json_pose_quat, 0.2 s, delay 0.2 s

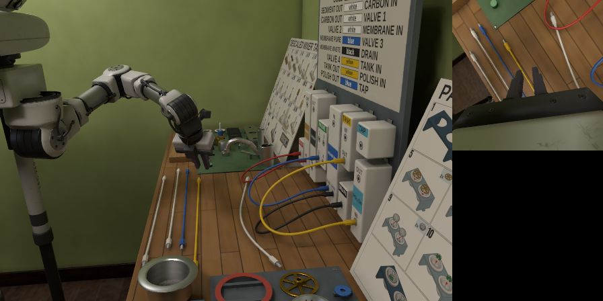R 639 133 109, 18 47 -87, 93 -36 0, 20. Base. Camera 659 -950 505, 5 95 -31, 100 -6 -4
{"arm": {"position": [0.639, 0.133, 0.109], "rotation": [0.145, -0.796, -0.548, -0.214], "gripper": 0.020}, "base": [0.000, 0.000, 0.000]}

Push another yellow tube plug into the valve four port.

{"arm": {"position": [0.623, 0.231, 0.089], "rotation": [0.182, -0.701, -0.664, -0.186]}}
